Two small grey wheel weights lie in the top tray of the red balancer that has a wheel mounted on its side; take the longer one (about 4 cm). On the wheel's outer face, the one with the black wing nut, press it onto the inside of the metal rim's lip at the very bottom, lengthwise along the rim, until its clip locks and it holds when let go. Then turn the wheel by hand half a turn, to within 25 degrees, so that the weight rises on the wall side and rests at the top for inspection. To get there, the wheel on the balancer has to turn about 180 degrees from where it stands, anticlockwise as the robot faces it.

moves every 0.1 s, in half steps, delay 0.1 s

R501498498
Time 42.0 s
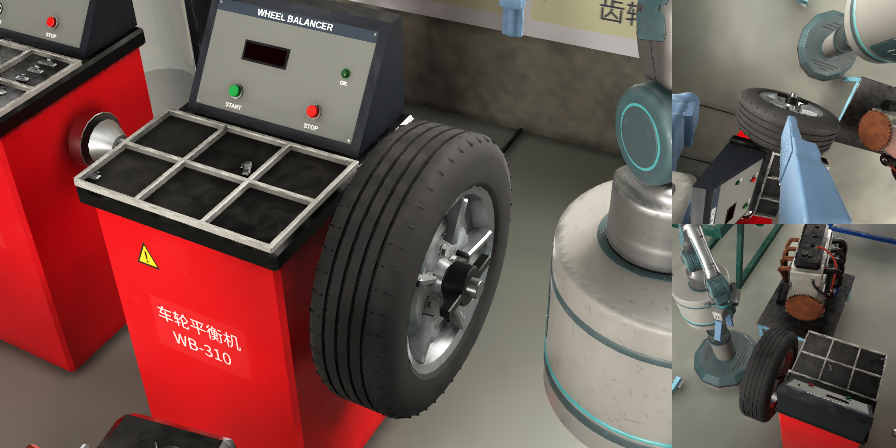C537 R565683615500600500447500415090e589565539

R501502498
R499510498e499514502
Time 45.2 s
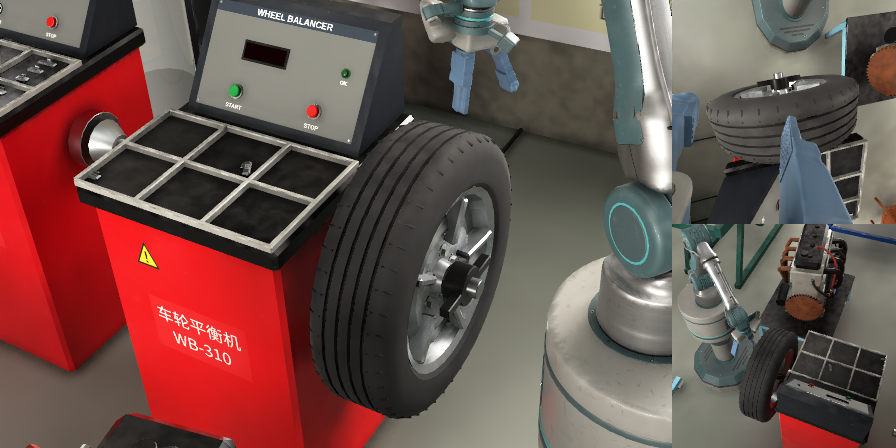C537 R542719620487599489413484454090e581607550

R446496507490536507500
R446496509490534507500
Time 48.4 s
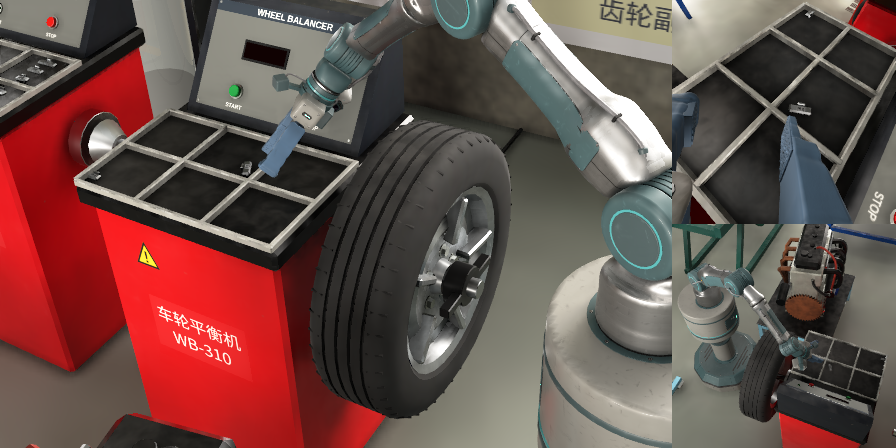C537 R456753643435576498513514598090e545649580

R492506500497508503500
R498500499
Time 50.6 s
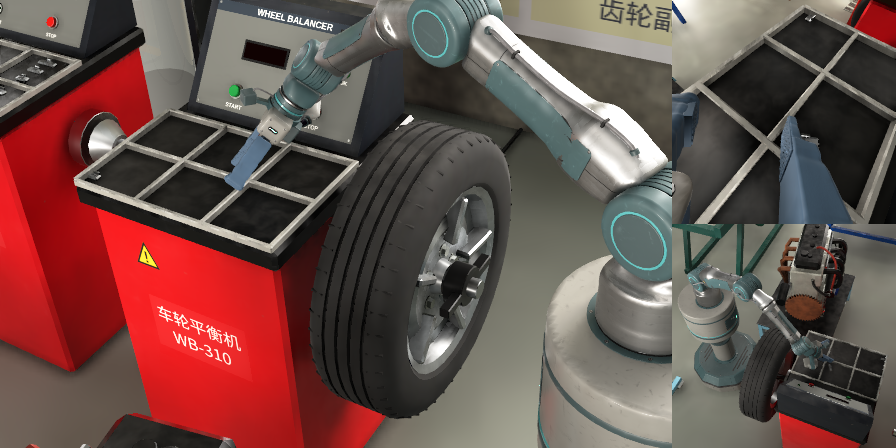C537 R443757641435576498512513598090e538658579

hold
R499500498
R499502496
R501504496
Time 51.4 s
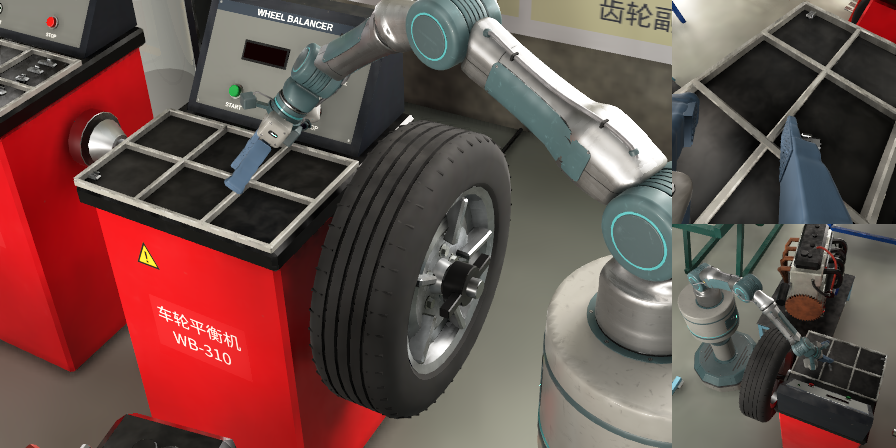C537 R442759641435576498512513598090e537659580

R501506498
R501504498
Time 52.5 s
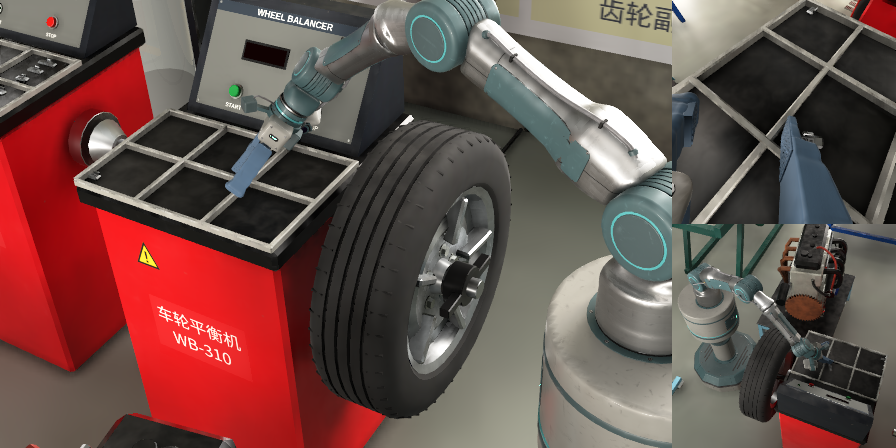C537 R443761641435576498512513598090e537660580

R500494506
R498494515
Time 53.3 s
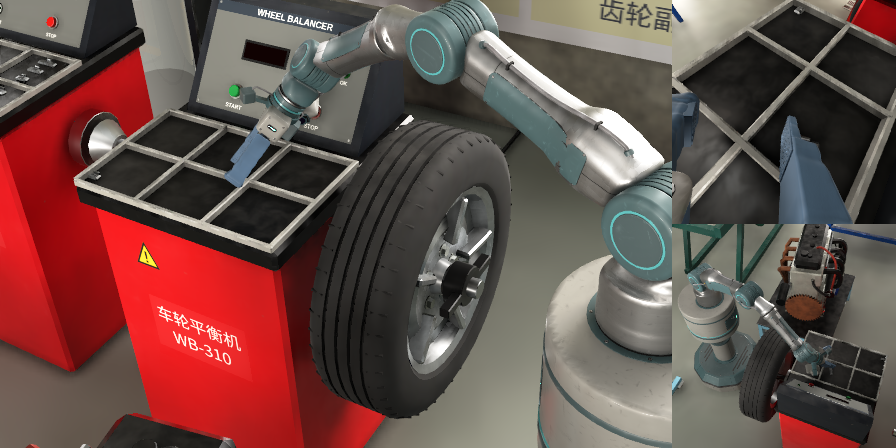C537 R442760649435576498512513598090e537667583

hold
R501484496506500500500
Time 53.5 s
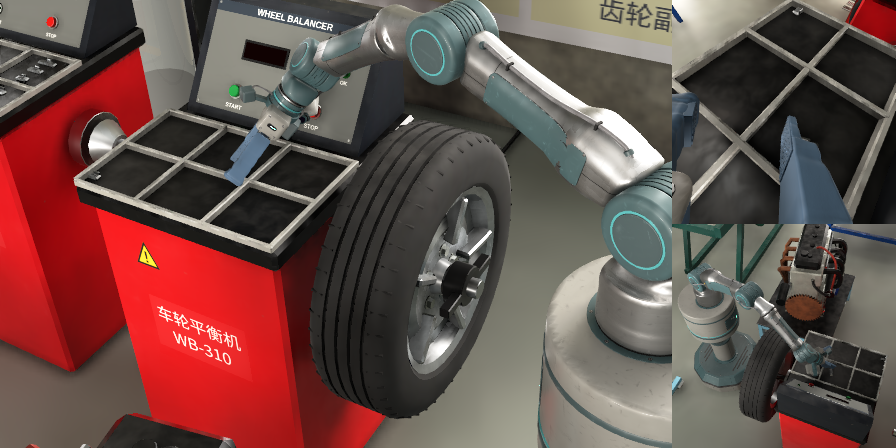C537 R442760649435576498512513598090e537667583

R501468498513498501473
R505458517518496499500
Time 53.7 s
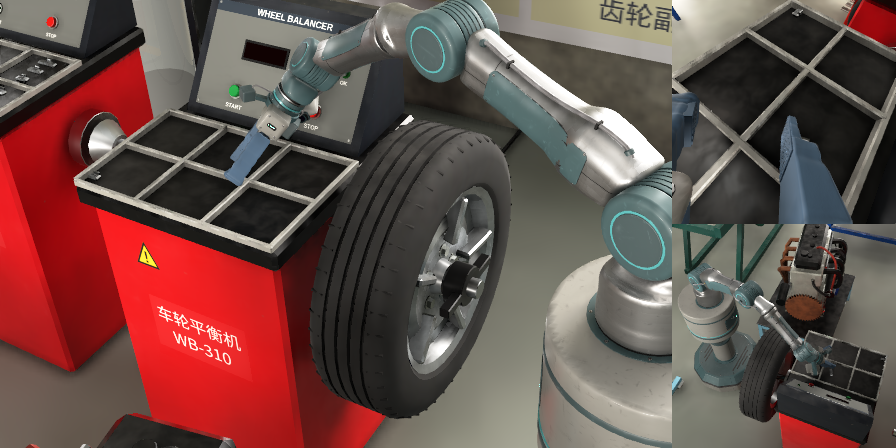C537 R442757649435576501512509599090e538664582

R508462542522496498460
R510476559524496497500
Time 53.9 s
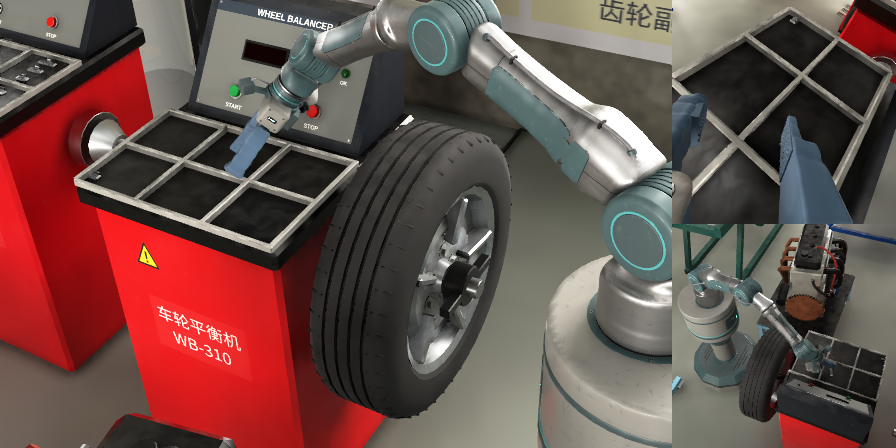C537 R442753654436576506510500599061e538662582

R510490559522494498500
R506498538515496500500
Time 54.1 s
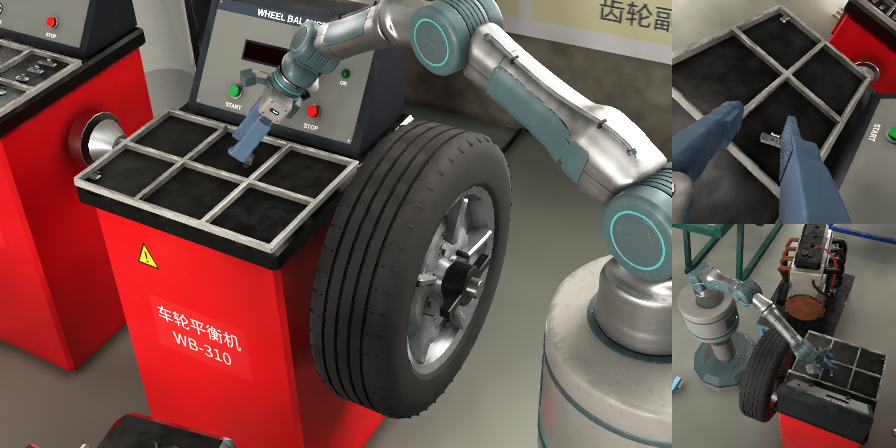C537 R444752661437577511508492599050e539665584

R503496512506500500500
hold
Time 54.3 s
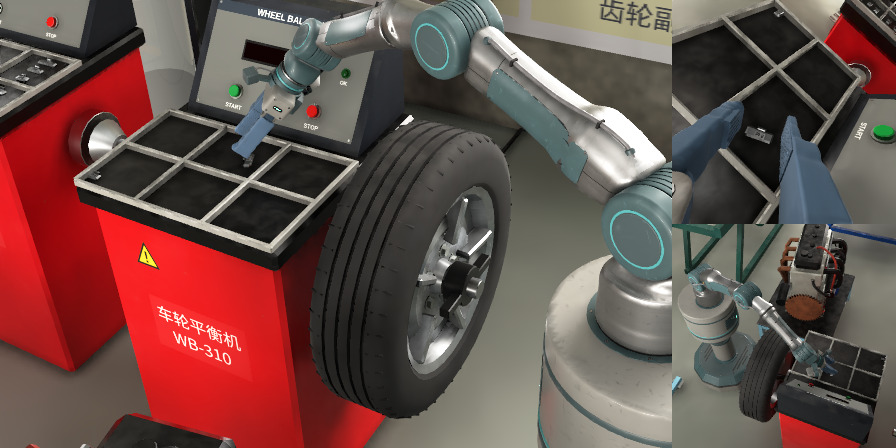C537 R444753663436576513507490599050e539666584

hold
R501498496
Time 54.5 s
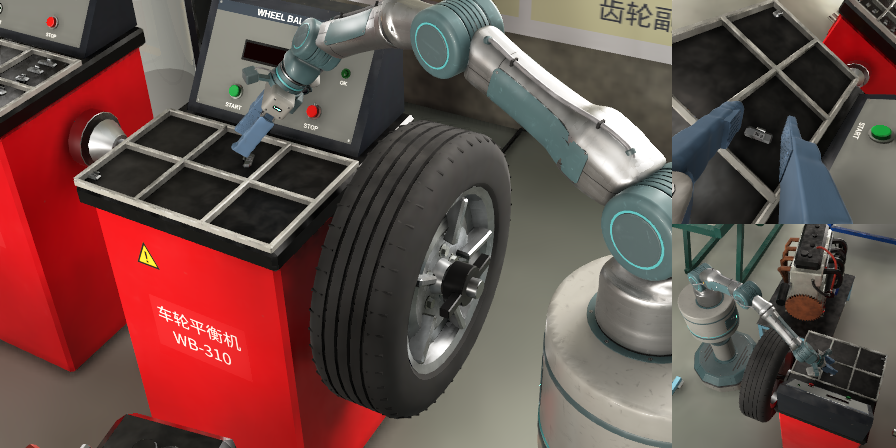C537 R444752663437576513508489599050e539665584

hold
R501498496
R501498496
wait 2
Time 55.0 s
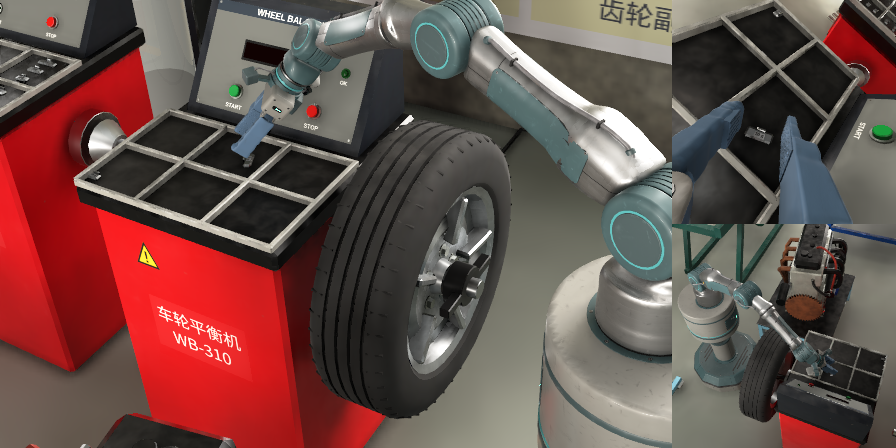C537 R444752662437576513508489599050e539665584

hold
R501502496499500498500
R501506496499500496500
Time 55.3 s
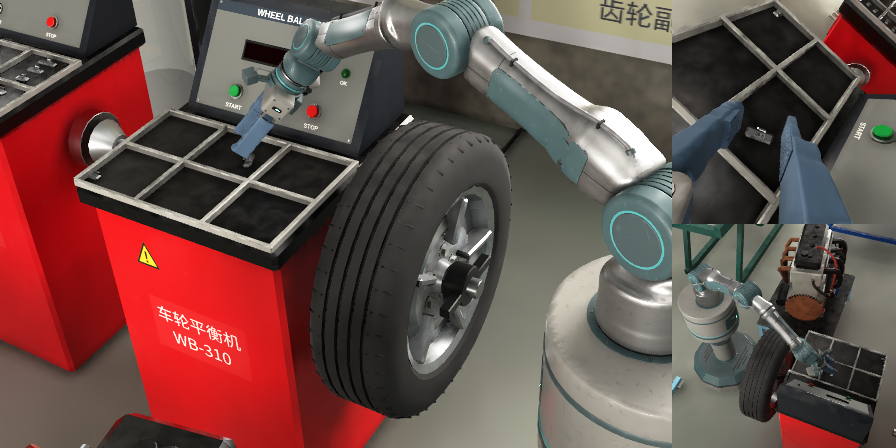C537 R444753662437577513508490599050e539666584

R501508496501502496500
R501506498501502496500
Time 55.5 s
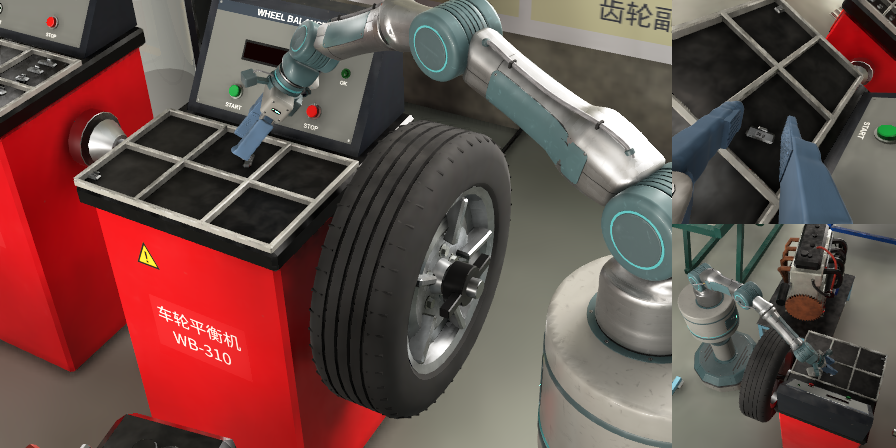C537 R444754662438578513508490599050e538667584

R501506496
R501506498501502496500
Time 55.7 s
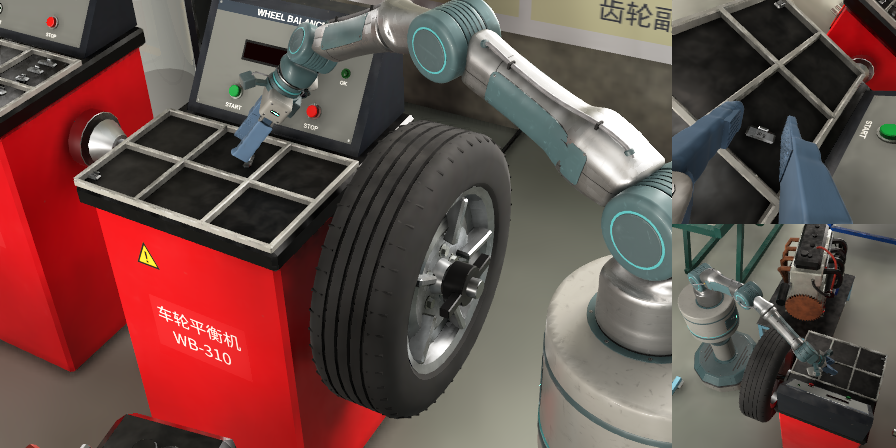C537 R444755662439578513508490599050e538667584

R503508495501502496500
R501506496
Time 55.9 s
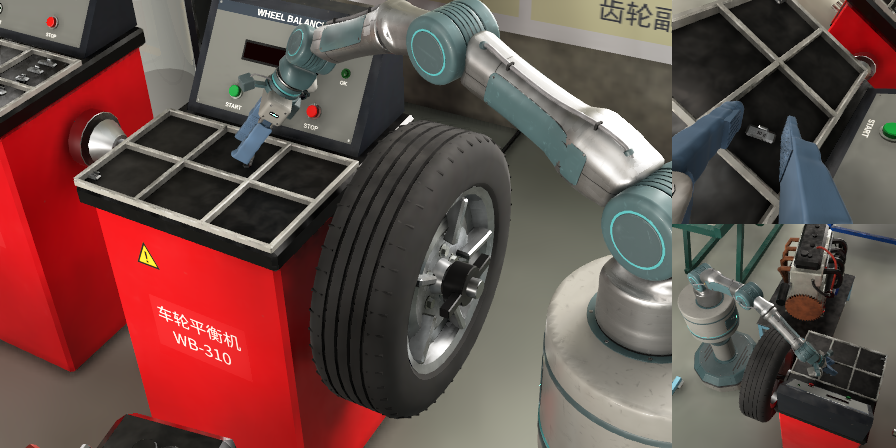C537 R444756662441579514509489599050e537668584

R501508498499500498500
R501508498
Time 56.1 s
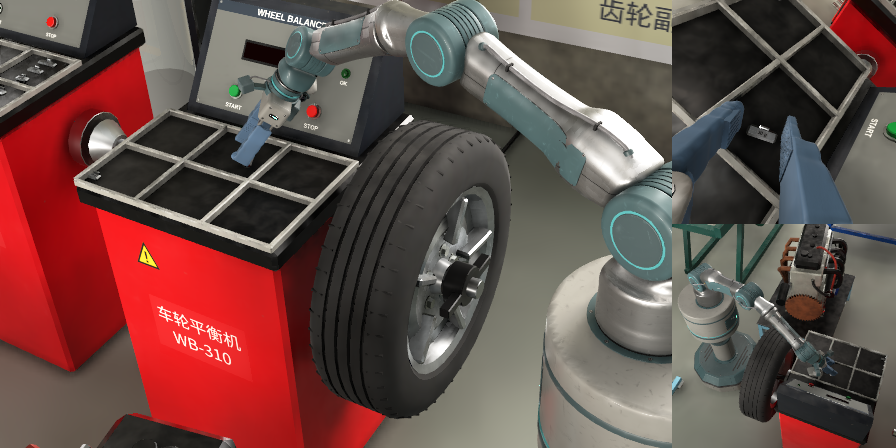C537 R444758662441580514509489599050e537669584

R501506496499500498500
R501504496
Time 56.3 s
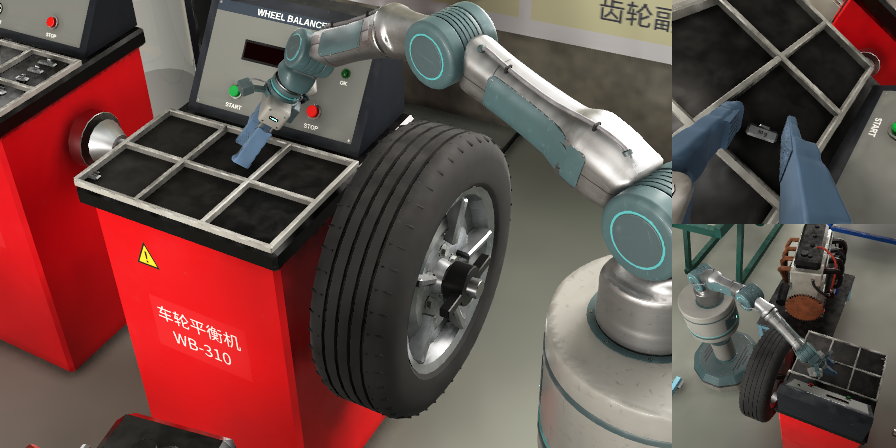C537 R444759662442580513509490599050e537670584

R501506496
R501508498
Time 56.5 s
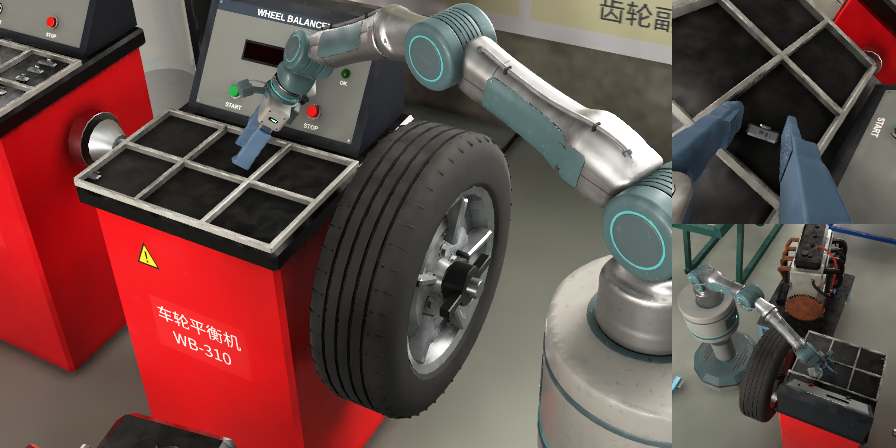C537 R444760662442581513509490599050e537670584

R501508498
R501506498
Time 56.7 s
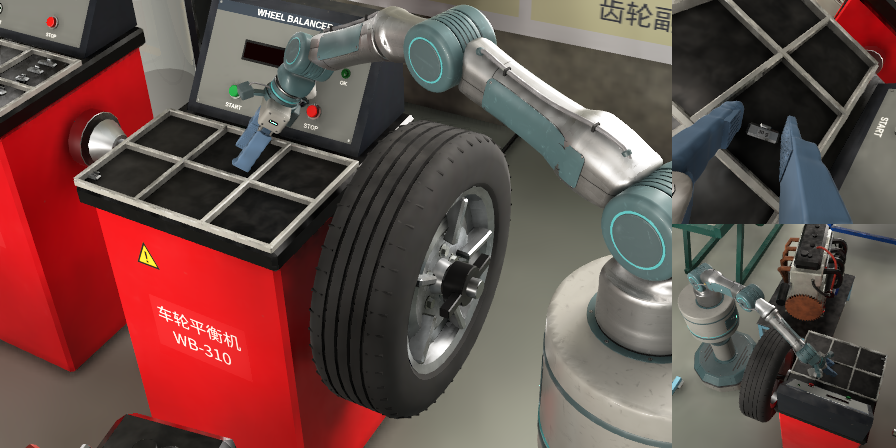C537 R444761662442581513509490599050e537671584

R501504498
R501504498
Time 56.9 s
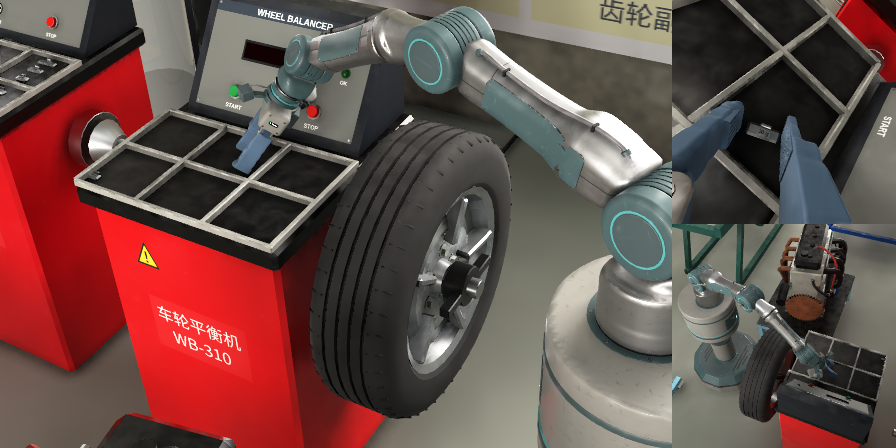C537 R444761662442580513509490599050e536672584

R501506498
R501496498
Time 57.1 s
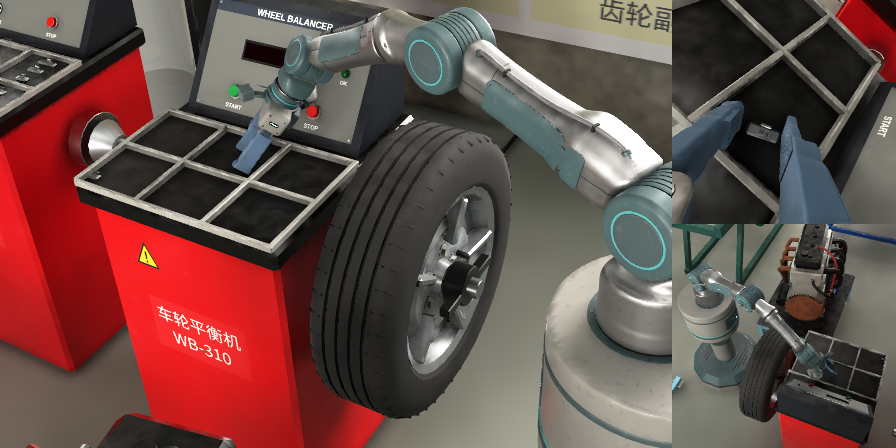C537 R444762662442580513509490599050e536672584

hold
R501496498
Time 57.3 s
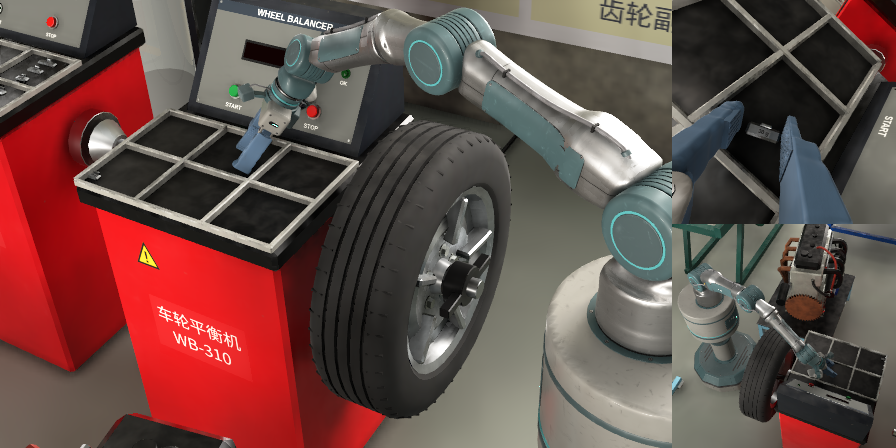C537 R444762662442581513509490599050e537672584

hold
hold
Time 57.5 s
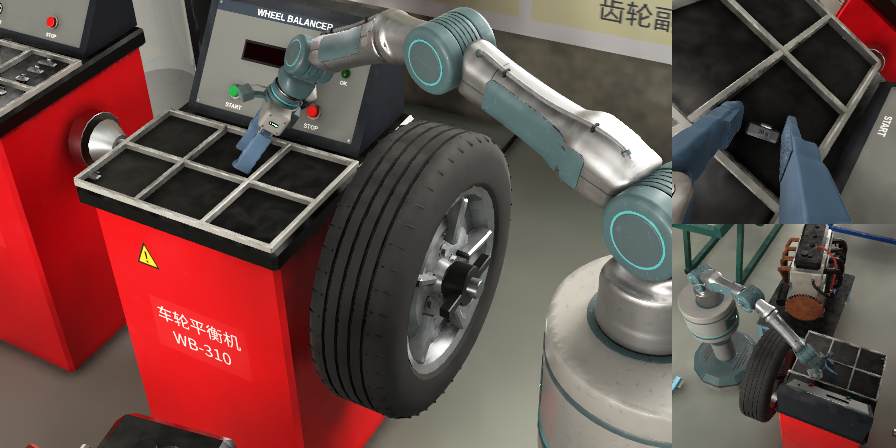C537 R444761662442581513509490599050e537672584

hold
R501498496502500499477
hold
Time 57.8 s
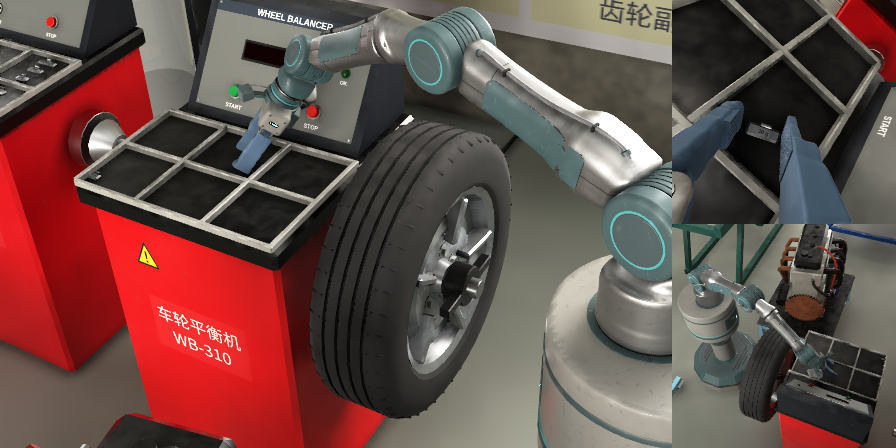C537 R444761662442581513509490599050e536672584

hold
hold
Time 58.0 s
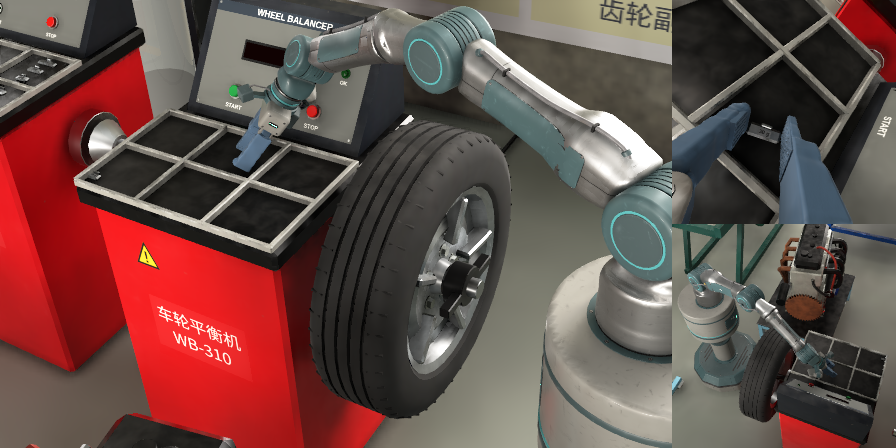C537 R443761662442581514509489599042e536671584

hold
hold
